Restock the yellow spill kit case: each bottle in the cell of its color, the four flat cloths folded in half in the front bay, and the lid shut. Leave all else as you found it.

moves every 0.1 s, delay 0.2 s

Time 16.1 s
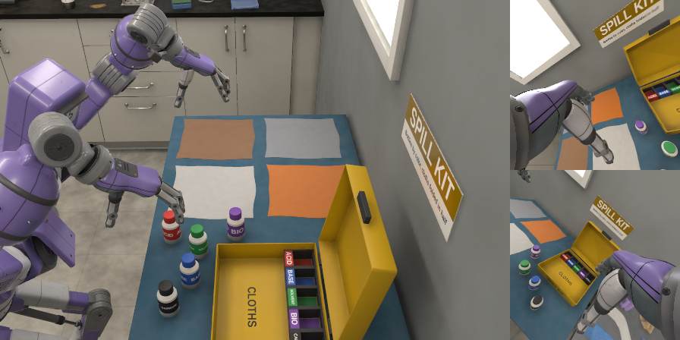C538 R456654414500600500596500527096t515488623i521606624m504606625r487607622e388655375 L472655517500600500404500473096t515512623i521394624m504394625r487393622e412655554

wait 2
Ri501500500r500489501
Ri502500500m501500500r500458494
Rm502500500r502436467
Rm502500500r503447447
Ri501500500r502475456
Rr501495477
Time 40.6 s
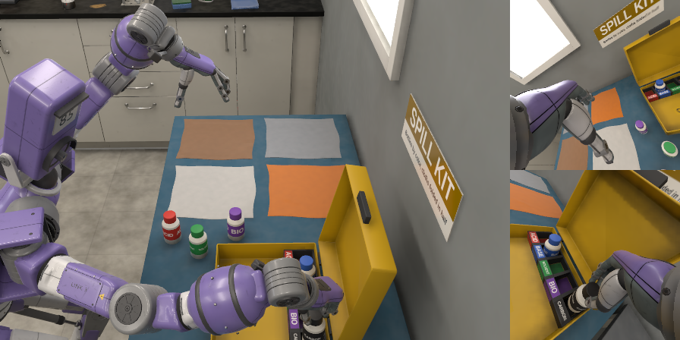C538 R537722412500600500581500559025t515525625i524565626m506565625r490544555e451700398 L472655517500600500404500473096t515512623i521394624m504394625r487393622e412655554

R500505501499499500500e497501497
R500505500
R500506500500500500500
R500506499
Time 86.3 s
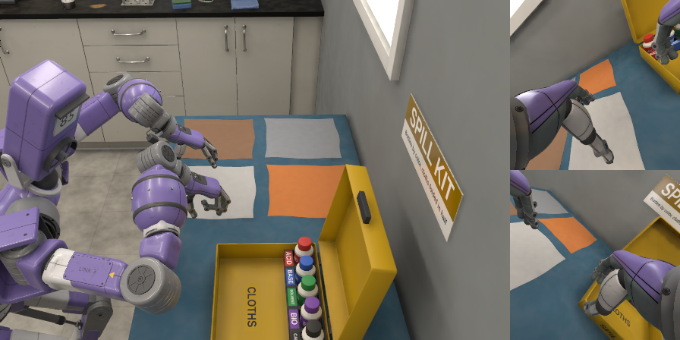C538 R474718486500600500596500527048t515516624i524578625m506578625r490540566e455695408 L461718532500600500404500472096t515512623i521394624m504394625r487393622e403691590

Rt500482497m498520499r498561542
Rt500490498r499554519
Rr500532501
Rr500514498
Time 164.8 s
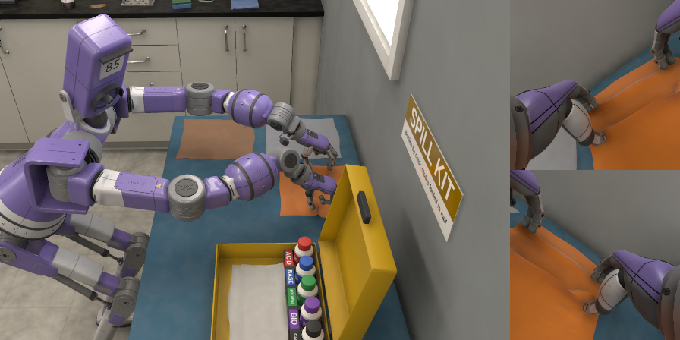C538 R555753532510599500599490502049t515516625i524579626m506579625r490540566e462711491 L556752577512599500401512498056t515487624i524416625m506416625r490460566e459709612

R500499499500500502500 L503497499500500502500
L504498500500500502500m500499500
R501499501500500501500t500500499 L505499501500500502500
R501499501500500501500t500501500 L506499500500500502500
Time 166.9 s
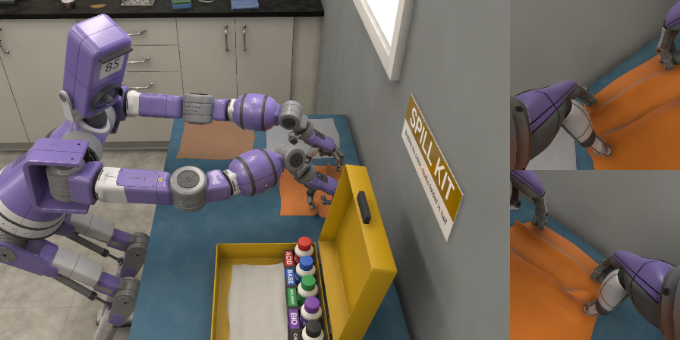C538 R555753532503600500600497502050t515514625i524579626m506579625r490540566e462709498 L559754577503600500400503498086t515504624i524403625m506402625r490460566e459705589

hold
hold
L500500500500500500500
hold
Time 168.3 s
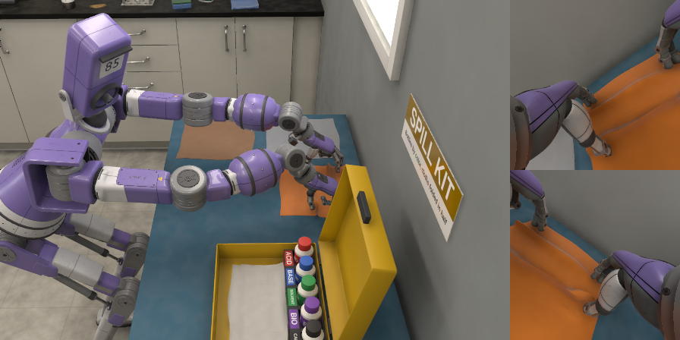C538 R556754532503600500600497502050t514514625i524579625m506579625r490540566e462709498 L559754577503600500400503498086t515504624i524403625m506402625r490460566e459705588

L499501500500500500500t500495500i500502500m500502500r499500500
Lt500486501i500505501m500505500r500500498
Lt501478500i499510501m500510500r501500497
Rt501500499 L501501500t501479500
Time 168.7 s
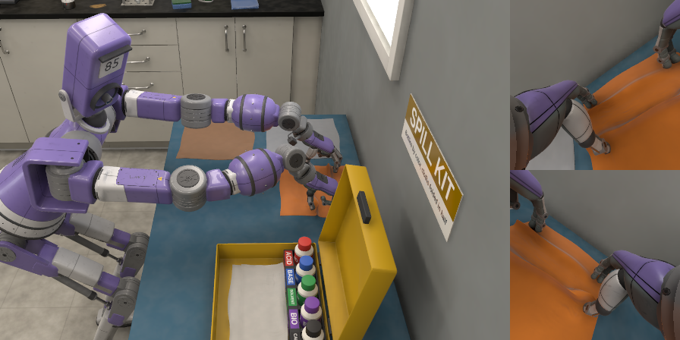C538 R555754531503600500600497502050t515515625i524579625m506579625r490540566e462710498 L558754577502600500400502498078t514500624i524408625m506407625r489460566e458704584

Lt501486500i500505500m500505500r500500497
Lt501492499i500504499m500504500r500500497
Rt501499500 Lt501496499
Lt500497500r500500498
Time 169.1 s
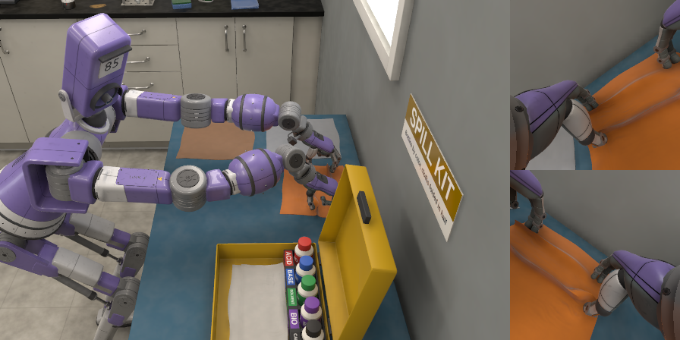C538 R555754532503600500600497502050t515515624i524579625m506579625r490540566e462710498 L558754577502600500400502498055t515486625i523417626m506416625r490460563e458704584

Lt500501500i500498500m500499500r500500501
R500500500t501500501 Lt500506500i501494500m500495500r500500504
Lt500509500i501492500m500493500r500500506
Lt500510500
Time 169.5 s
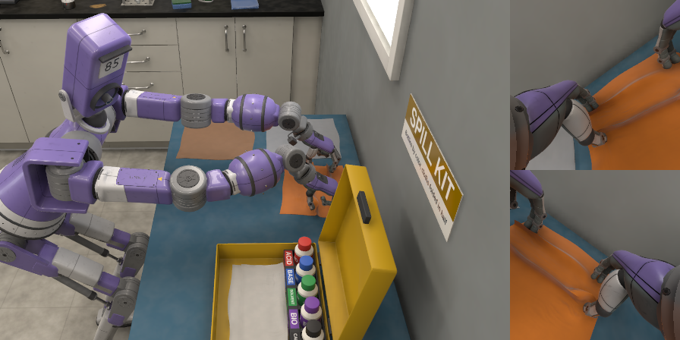C538 R555754532503600500600497502050t515514624i524579626m506579625r490540566e462710498 L558754577502600500400502498053t515486624i523418625m506418625r490460561e458704584

Lt500510500i500497500
Lt500509500
Rt501499500 Lt501508499
Lt501507499
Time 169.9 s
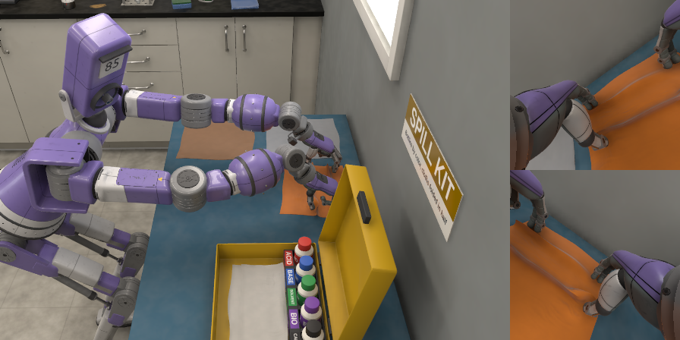C538 R555754532503600500600497502050t515515624i524579625m506579625r490540566e462710498 L558754577502600500400502498066t515492624i524412625m506411625r490460566e458704584

R500501501 Lt501506499
R498501501 Lt501505500
hold
Rt501498501 Lt501503500
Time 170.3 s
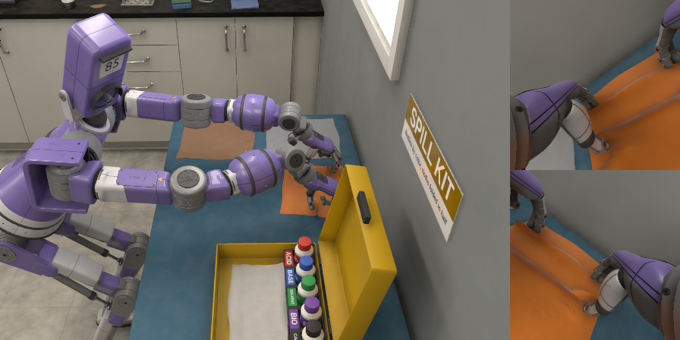C538 R555754532503600500600497502050t515515624i524579626m506579625r490540566e462710498 L558754577502600500400502498070t515497624i524411625m506411625r490460566e458704584

R499500500 L500501500
Lt501501500
R500501500t501497500 L500501499500500500500t500501500
Lt500500501
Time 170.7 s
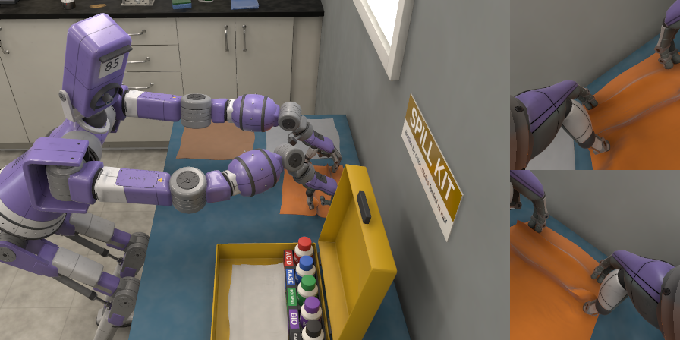C538 R555754532503600500600497502050t515515625i524579626m506579625r490540566e462710497 L558754577502600500400502498071t515498624i524411625m506411625r490460566e458704584

hold
hold
L501498500t501500500
L501494500
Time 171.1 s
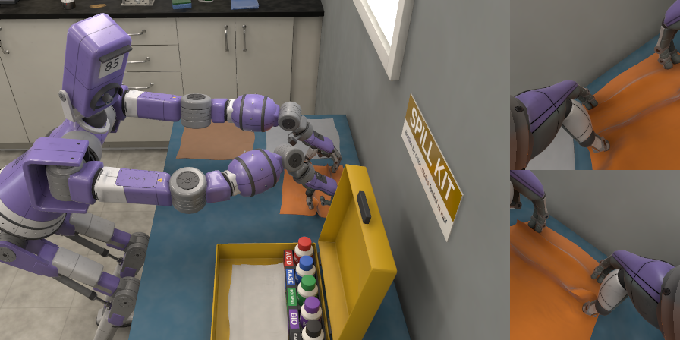C538 R555754532503600500600497502050t516514625i524579625m506579625r490540566e462710497 L558754577502600500400502498070t515497625i524411625m506411625r490460566e458704584

Rt500498499 L501491500t501499499e502497502
L501489500t500499499e502497504
L501490501
Rt500498500 L501491501t499499500
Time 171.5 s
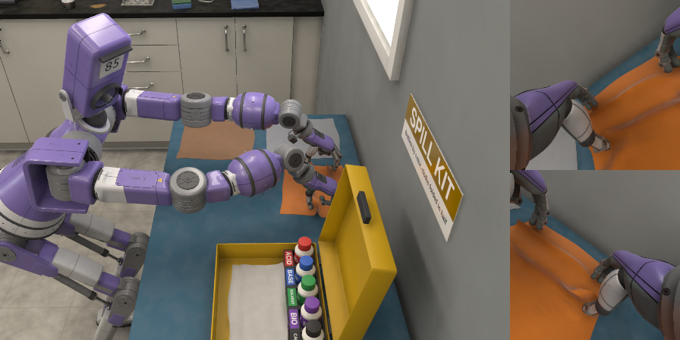C538 R555754532503600500600497502051t516514624i524579626m506579625r490540566e462710497 L558752577502600500400502498070t516496624i524411625m506411625r490460566e459703584

L501494500
hold
Rt499500501
hold
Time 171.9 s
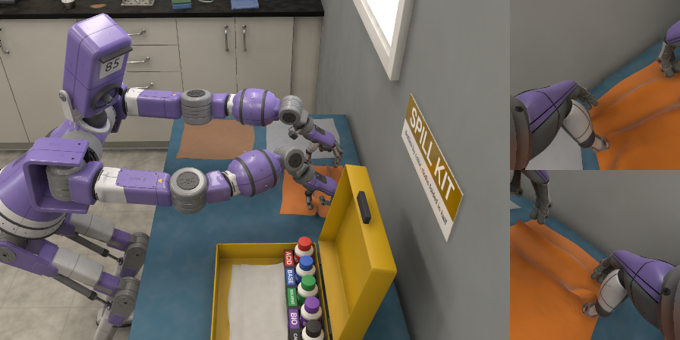C538 R555754532503600500600497502052t515513624i524579626m506579625r490540566e462710497 L558749577502600500400502498068t515495624i524411625m506411625r490460566e459702586

hold
L500500500e501502507
Rt499500500 L500499499e502502511
L501497500e501502516
L500496499500500499500e502503520
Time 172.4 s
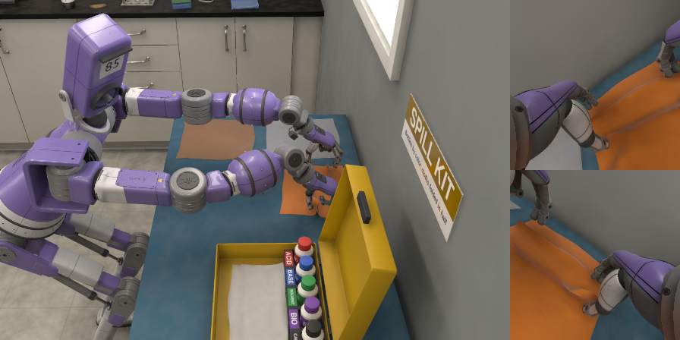C538 R555754532503600500600497502051t515514625i524579625m506579625r490540566e462710497 L558749577502600500400502498068t515495624i524411625m506411625r490460566e459702588

Rt500501500 L498496500500500499500
R500501500500500500500 L496495500499500498500
R500501500 L493498500500500498500
L491498501500500498500
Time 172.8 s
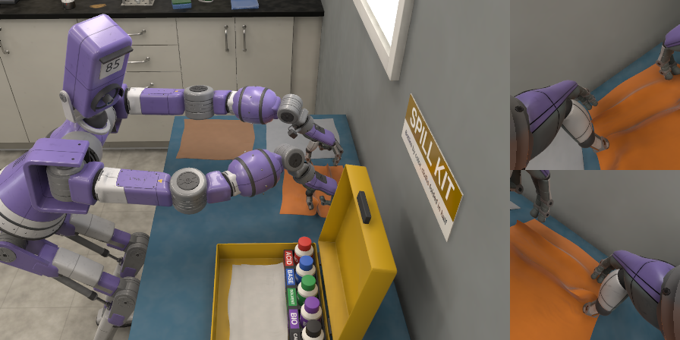C538 R555754532503600500600497502051t515514625i524579626m506579625r490540566e462710496 L558747577504600500400504498068t515495624i524411625m506411625r490460566e460703595

L490499500
L490500501500500499500
Rt501501499 L492500500
hold
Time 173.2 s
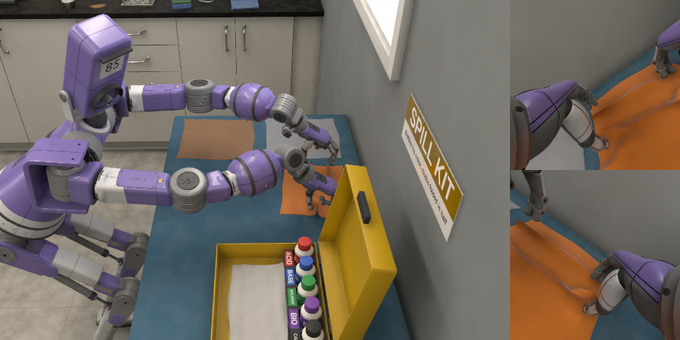C538 R555754532502600500600498502051t515514625i524579626m506579625r490540566e462710497 L554746577506600500400506498068t515495624i524411625m506411625r490460566e459705608

L499500500
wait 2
Lt500495500i500504500m500505500
Lt500489500i500510500m500510500
Rt500500501 Lt500488500i500512500m500512500
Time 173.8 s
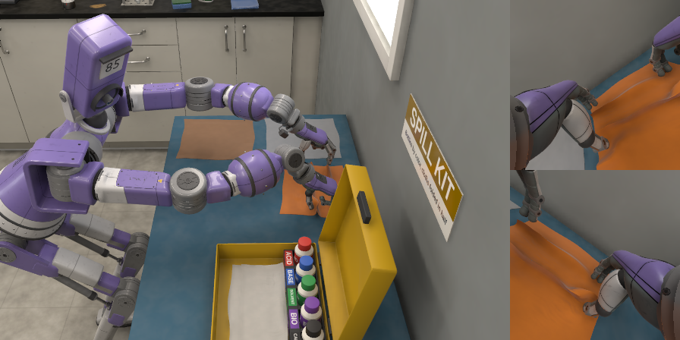C538 R555754532502600500600498502050t515515624i524579625m506579625r490540566e462710497 L553746577507600500400507498068t515495624i524411625m506411625r490460566e459705612

Lt500496500i500502500m500501500
Lt500501500i500501500m500501500
Lt500498500i500503500m500503500
Rt499499500 Lt501494499m500505499r500500499
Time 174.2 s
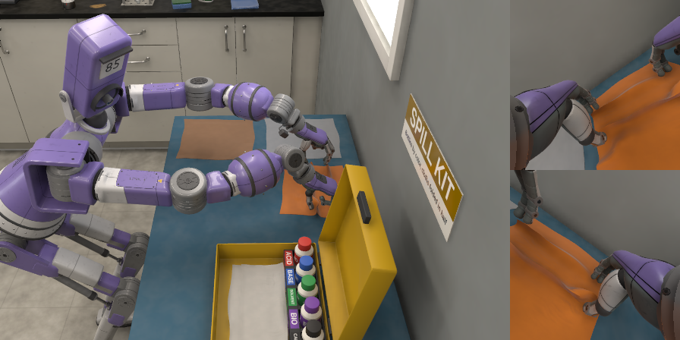C538 R555754532502600500600498502050t515515624i524579625m506579625r490540566e462710497 L553746577507600500400507498048t515484624i524422625m506421625r490460566e459705612

Lt500499500i500501500m500501500r500500501
Lt500498500i500501500m500501500r500500501
Lt500491499i500505499m500505499r500500499
Lt500499500i500501500m500501500r500500499
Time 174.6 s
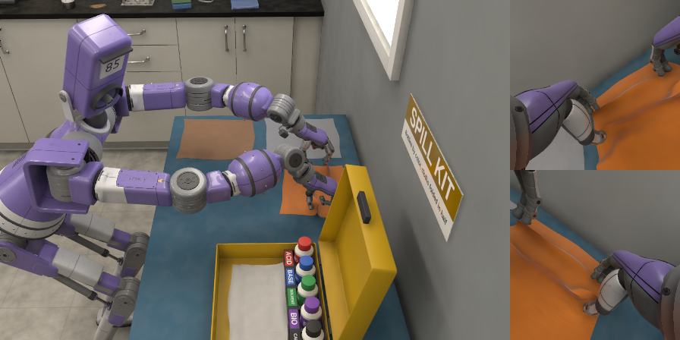C538 R555754532502600500600498502050t515515625i524579625m506579625r490540566e462710497 L553746577507600500400507498044t515482624i524423626m506423625r490460566e459705612

R500499500 L499501500500500501500
R499499500 L499502500499500502500m500498501r500500501
R499498500 L499503500499500502500
R499498500t500505500i500495500m500496500 L499504500500500502500
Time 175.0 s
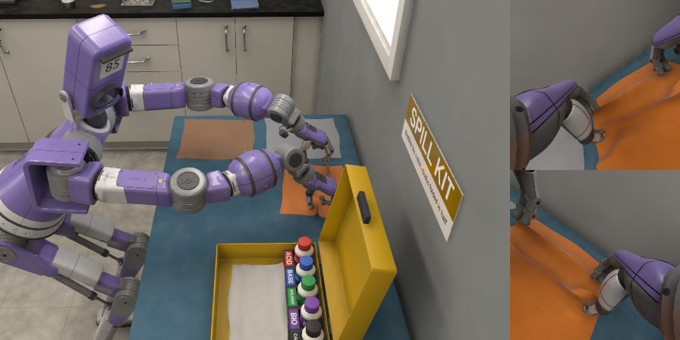C538 R555754532502600500600498502050t515514625i524579626m506579625r490540566e462710497 L553746577506600500400506498041t515481624i524425625m506424625r490460565e459705612

R499498500m500495500 L500506500
R498499500i500495500 L500507500500500501500
R498500499t500505500i500496500m500495500 L500508500
R497501499m500498500 L500507500
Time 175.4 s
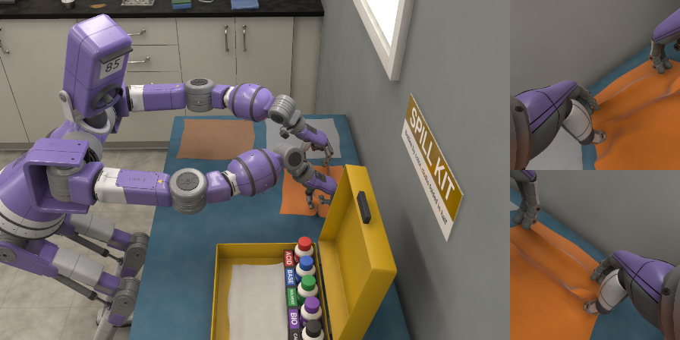C538 R554753532503600500600497502043t515518625i524575626m506575625r490540566e462710496 L552748577503600500400503498042t515482624i524424625m506424625r490460566e459705611

R497501500t500501500 L500508500
Rt500504499i500497500m500498500 L500508500500500501500
R498500501t500501500i500499500m500499500 L500508500
R498500500 L500506500
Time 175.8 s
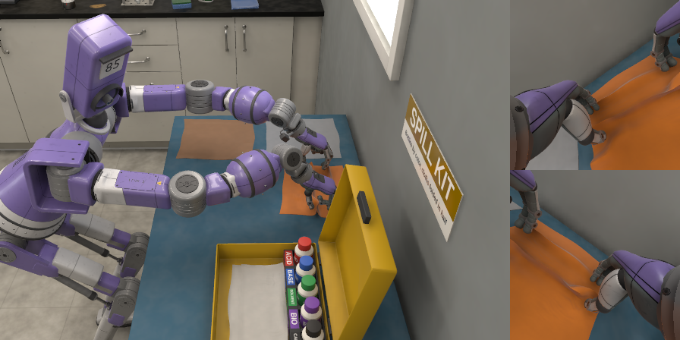C538 R553754532503600500600497502036t515521625i524572626m506573625r490540566e462710494 L552751577503600500400503498042t515482624i524424625m506424625r490460566e459707611

Ri500501500
L500501500
hold
hold
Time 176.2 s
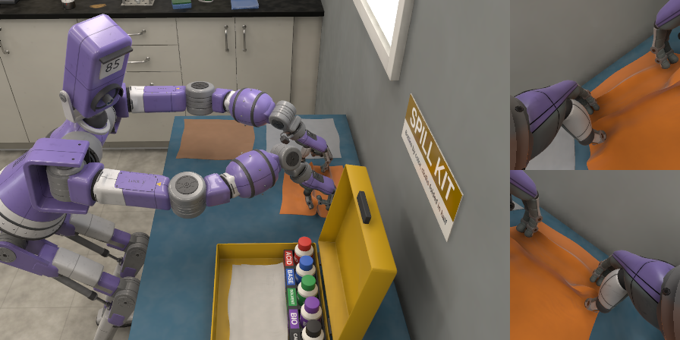C538 R552754532502600500600498502034t515522625i524571626m506571625r490540566e462711493 L552754577502600500400502498042t515482624i524424625m506424625r490460566e459708610

R499500500t500506500i500495500m500496500 Lt500495500i500505500m500505500
Ri500494500m500495500 L499500500
R499501499t500506500i500494500 Lt500495500i500505500m500505500
R499501499t500505500i500494500m500495500 L499500500t500496500i500506500m500505500
Rt500505500i500494500m500495500 L499501500t500497500i500505500m500505500
R498500500t500505500i500494500m500495500 L498501500t500497500i500506500m500505500
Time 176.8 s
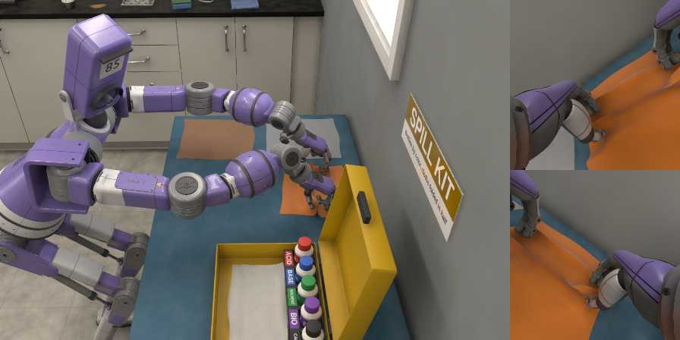C538 R552754532503600500600497502024t515528625i524566626m506567625r490540566e462711492 L552754577502600500400502498033t515477624i524429625m506429625r490460566e459708610

R498501500500500501500t500505500i500494500m500495500 L498501500501500500500t500496500i500506500m500505500
Rt500505500i500494500m500495500 Li500506500m500505500
Rt500505500i500494500m500495500 Lt500496500i500506500m500505500
Rt500506500i500494500m500495500 Lt500496500i500506500m500505500
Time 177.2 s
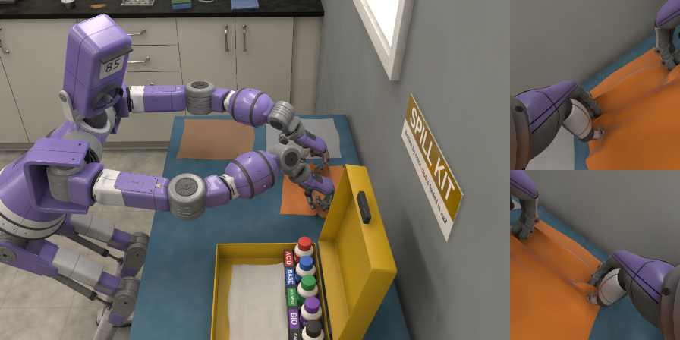C538 R551754531502600500600498502012t515533625i524559626m506561625r490540566e462711492 L551754577502600500400502498024t515474624i524436626m506435625r490460566e459708611

Rt500506499i500493499m500495500 Lt500496500i500506500m500505500
Rt500506500i500493499m500495500 Lt500496500i500506500m500505500
Rt500507499i499493498m500495500 Lt500496500i500506500m500505500
Rt500508499m500494499 Lt500496500i500506499m500505500
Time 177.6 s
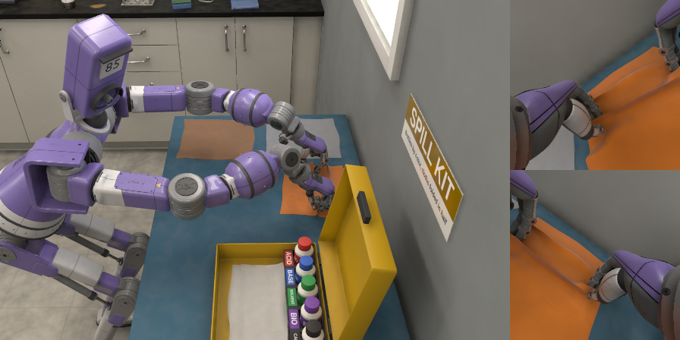C538 R551754531502600500600498502001t515538625i524553626m506555625r490540566e462711492 L551754577502600500400502498012t515469624i524443626m506441625r490460566e459708611

Rt501504498i499497499m500494499 Lt500496500i500507499m500505500
Rt501506498m500497498 Lt499495500m500506500
Rt502514495i498495498m499494496r500500499 Lt499495500m500506500
Rt503522492i497491497m499491495r500500497 Lt499494499
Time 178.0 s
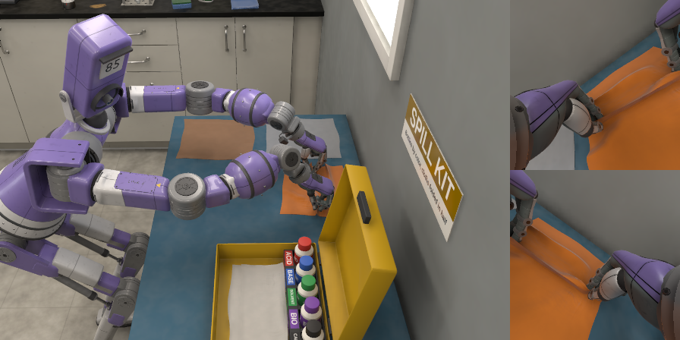C538 R551754531502600500600498502000t514538626i525550625m507553627r490540566e462711492 L551754577502600500400502498001t516465624i524450625m506447626r490460566e459708611

Rt504527489i496489495m499488493 Lt500493499m500504499
Rm499488494r500500497 Li498502499
Rr500500497 Lt501485495i497506498m499508496r500500498
Lt502477491i496511495m498512493r500500497
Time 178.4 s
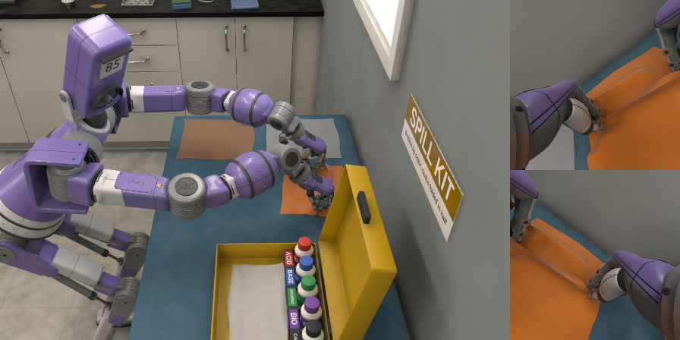C538 R551754531502600500600498502000t514539625i525549625m507552626r490540564e462711492 L551754577502600500400502498000t515464625i525451625m507450627r490460566e459708611

Rr500500497 Lt502475490i496512495m498513493
Rr500501497 Li496512495r500500497
Lr500500497
Rr500501497 Lm499513493
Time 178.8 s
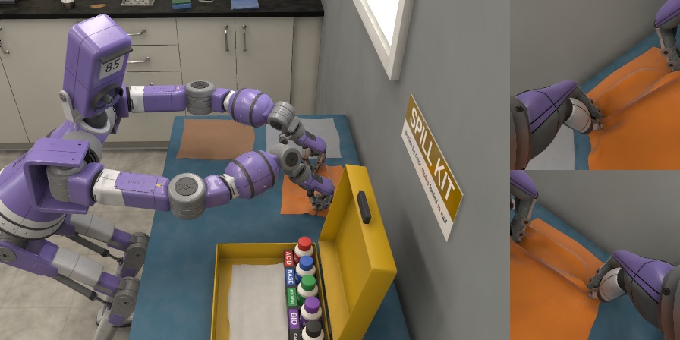C538 R551754531502600500600498502000t514540625i525549625m508553626r490540561e462711492 L551754577502600500400502498000t515463625i524451625m507451627r490460564e459708611

Lr500500497
Rr500501498
R499500500 Lr500499497
Rr500501499 Lr500499497
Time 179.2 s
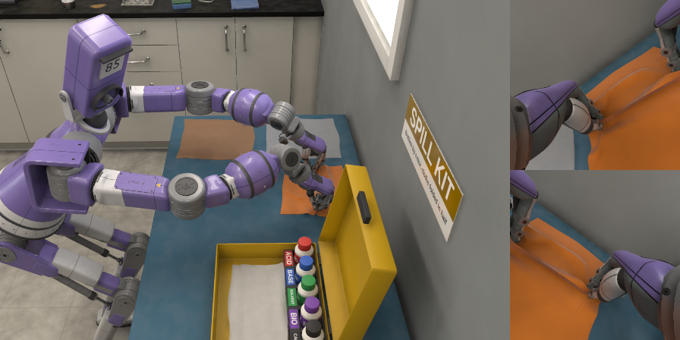C538 R551754531502600500600498502000t514540625i525549625m508553626r490541557e462711492 L551754577502600500400502498000t515463625i523452625m505452626r490460560e459708611

Rr500501499
Lr500499498
hold
Lr500498499
hold
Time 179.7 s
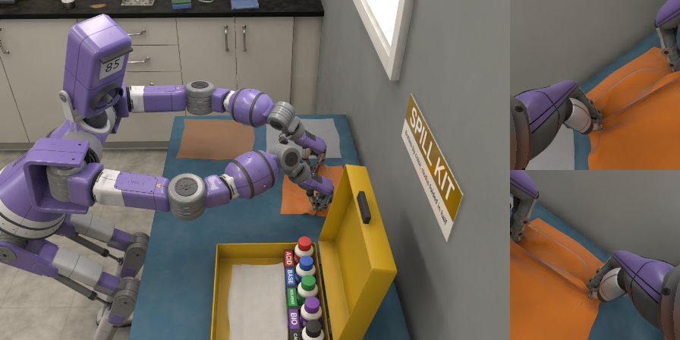C538 R551754531502600500600498502000t514540625i525549625m508553626r490543555e462711492 L551754577502600500400502498000t515463625i523452625m505452626r490458556e459708611

hold
R500497500 L499497500
R500494500 L498494500
R499490501501500499500 L497490500
R498488501 L496488500
R497485500500499498500 L495485499499500499500
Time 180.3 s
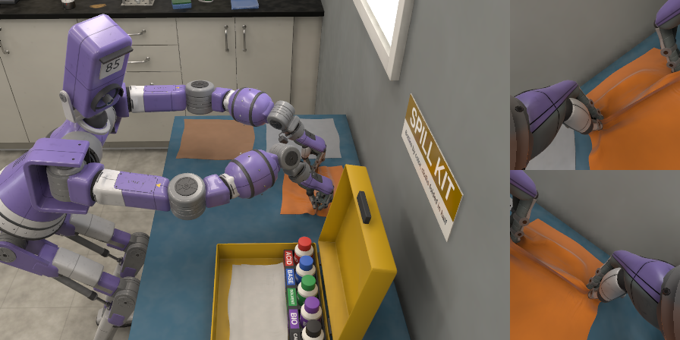C538 R551753531502600500600498502000t514540625i525549625m508553626r490543555e462710492 L551753577502600500400502498000t515463625i523452625m505452626r490457556e459708612

R496483500 L495484499e498498508
R496483500500500499500 L495483500500500499500
R496483501 L495484500
R496485500500500499500 L495485500
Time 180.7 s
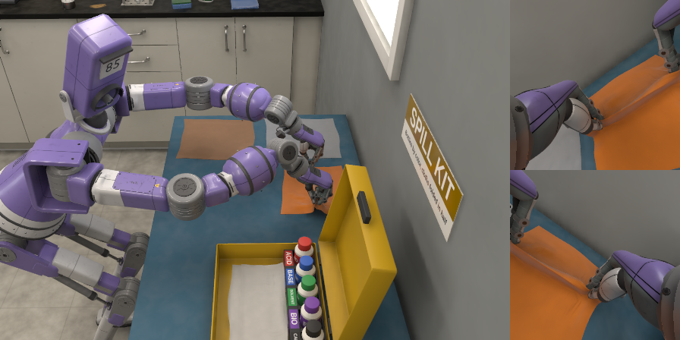C538 R550747532504600500600496503000t514540625i525549625m508553626r490543555e461709489 L549747577503600500400503498000t515463625i523452625m505452626r490457556e458706615

R496486499 L496487500500500499500
R497490499 L497489500
R498493500 L498492500
R499496501 L499496500
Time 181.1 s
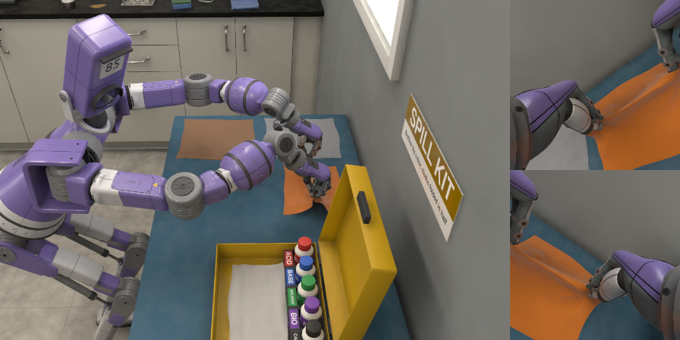C538 R548741532505600500600495502000t514540625i525549625m508553626r490543555e461706487 L547741577504600500400504498000t515463625i523452625m505452626r490457556e458704617

hold
hold
hold
hold
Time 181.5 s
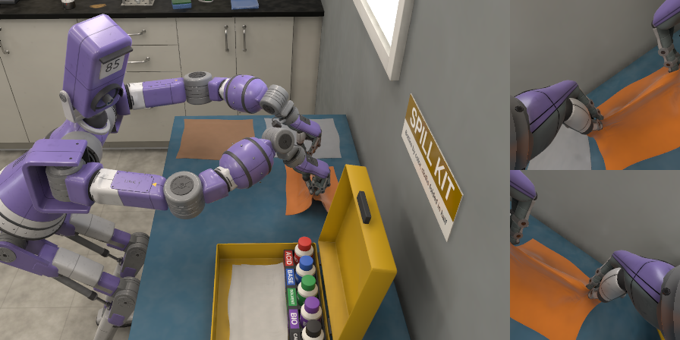C538 R548739532505600500600495502000t514540625i525549625m508553626r490543555e461705487 L547739577505600500400505498000t515463625i523452625m505452626r490457556e457703618

R498496500 L498495500
R496491500 L496490500
R493484500 L493483500
R491479500e498487493 L491479499
R490475500 L490475499500500501500
R489473499500500501500 L489473500
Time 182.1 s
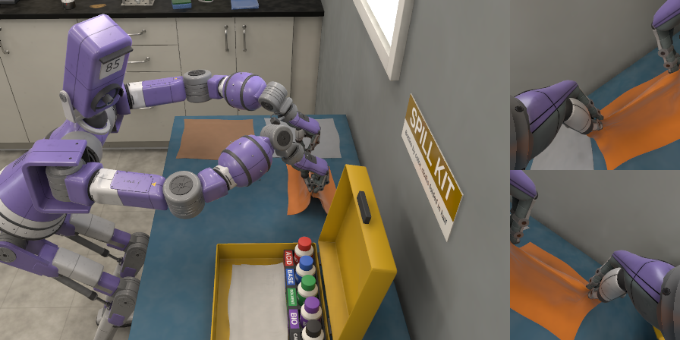C538 R546735532505600500600495502000t514540625i525549625m508553626r490543555e461704486 L545735577505600500400505498000t515463625i523452625m505452626r490457556e457701619

R487472500 L488472500
R486472500 L487473500500500501500
R484476500 L485476499
R482480499500500501500 L482480500
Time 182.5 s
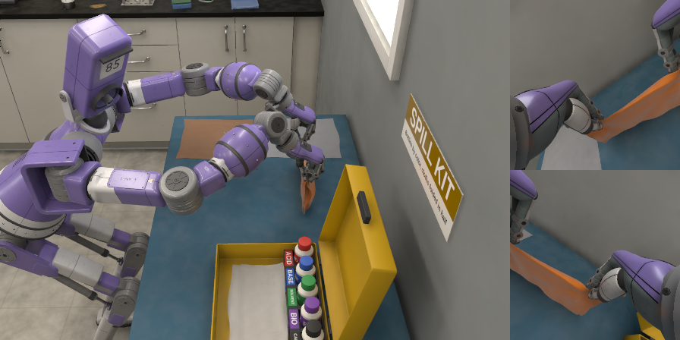C538 R542725532505600500600495502000t514540625i525549625m508553626r490543555e460698483 L541724577504600500400504498000t515463625i523452625m505452626r490457556e456696621

R478485500 L478484500
R475487500 L474488500500500501500
R472490500500500501500 L472491499
R471492499e494494485 L471491500
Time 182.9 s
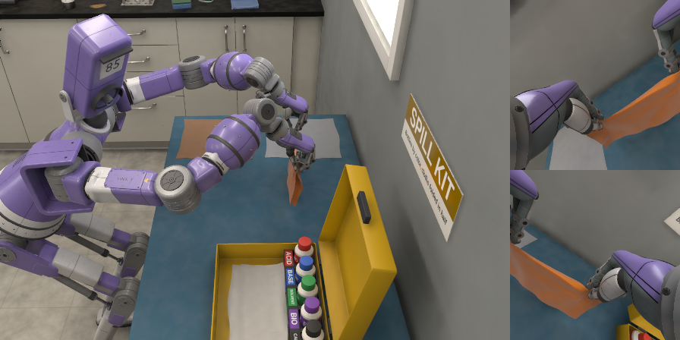C538 R534716531504600500600496502000t514540625i525549625m508553626r490543555e459695479 L533716576504600500400504498000t515463625i523452625m505452626r490457556e454692625

R470493500 L470492500500500501500
R471492500500500501500 L471492500
R470493500500500502500 L471493499499500502500
R470492499 L470492499
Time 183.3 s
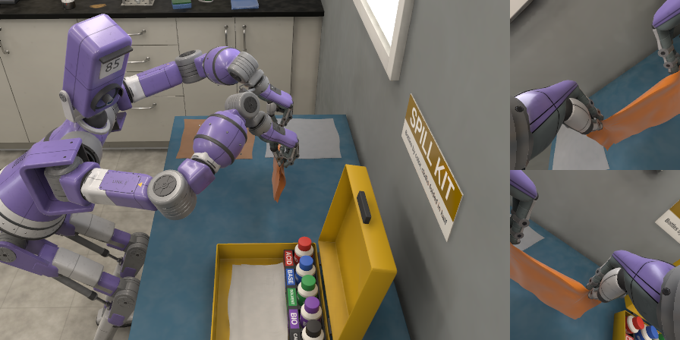C538 R523712531504600500600496502000t514540625i525549625m508553626r490543555e456693473 L522712576503600500400503498000t515463625i523452625m505452626r490457556e451690632

R470492500 L470492500
R470492500 L470492500
R470492500500500501500 L471492500
R470492499e494493491 L470492500500500502500
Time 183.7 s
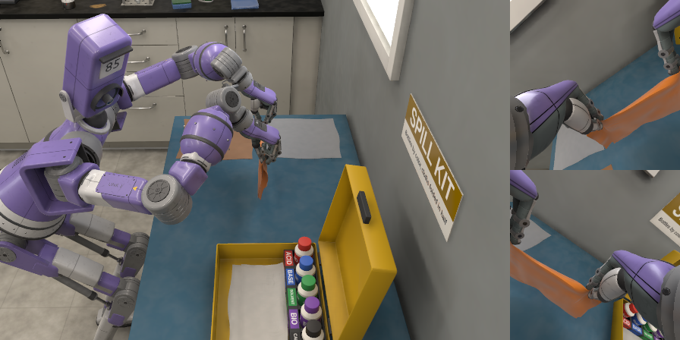C538 R510709531503600501600497502000t514540625i525549625m508553626r490543555e454693468 L509709576502600499400502498000t515463625i523452625m505452626r490457556e448689637

R471493499500500502500e493488492 L471492500e497497503
R471493500e491483491 L471492499e494495507
R473493500e491485491 L473493499
R475493500e491484493 L475493500
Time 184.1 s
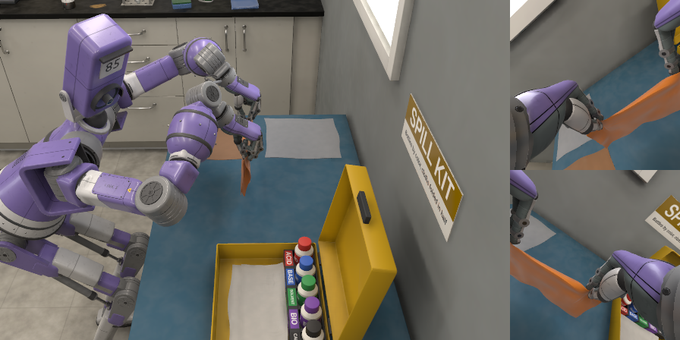C538 R498706531502600501600498502000t514540625i525549625m508553626r490543555e451690464 L497706576501600499400501498000t515463625i523452625m505452626r490457556e445687640

R481495499e493487496 L481495500
R487496500e494490496 L487497500e495492503
R493498500500500501500 L493498500
L497499500
